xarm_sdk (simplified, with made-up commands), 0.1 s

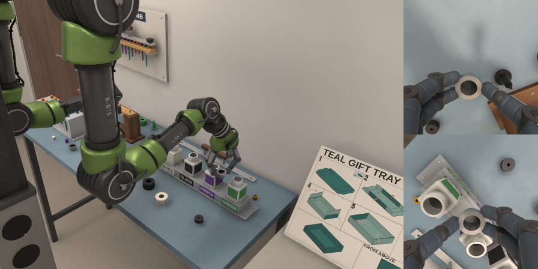R 460 -240 147, 0 0 -100, -84 54 1, 24, tips 0 -21 145, 12 20 147, -12 20 146. L 405 288 80, 0 1 -100, 51 86 1, 25, tips 0 21 145, 12 -21 146, -12 -21 147. Base. Camera -260 -781 804, 65 57 -50, 67 -74 3
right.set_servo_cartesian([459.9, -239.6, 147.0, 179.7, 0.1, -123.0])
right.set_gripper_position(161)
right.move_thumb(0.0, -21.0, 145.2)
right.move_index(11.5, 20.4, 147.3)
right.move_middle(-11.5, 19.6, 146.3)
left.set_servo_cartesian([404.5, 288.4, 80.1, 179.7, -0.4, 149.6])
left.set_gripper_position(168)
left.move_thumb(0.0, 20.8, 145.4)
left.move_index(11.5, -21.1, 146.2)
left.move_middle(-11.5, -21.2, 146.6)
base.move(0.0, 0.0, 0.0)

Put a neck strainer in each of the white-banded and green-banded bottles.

right.set_servo_cartesian([492.4, -277.4, 157.1, 180.1, -0.4, -123.3])
right.set_gripper_position(63)
right.move_thumb(0.0, -15.9, 144.2)
right.move_index(11.5, 13.2, 145.2)
right.move_middle(-11.5, 15.6, 145.0)
left.set_servo_cartesian([427.1, 219.1, 102.3, 180.1, -0.2, 139.1])
left.set_gripper_position(69)
left.move_thumb(0.0, 16.6, 144.0)
left.move_index(11.5, -17.5, 145.3)
left.move_middle(-11.5, -16.6, 145.0)
base.move(0.0, 0.1, 0.0)
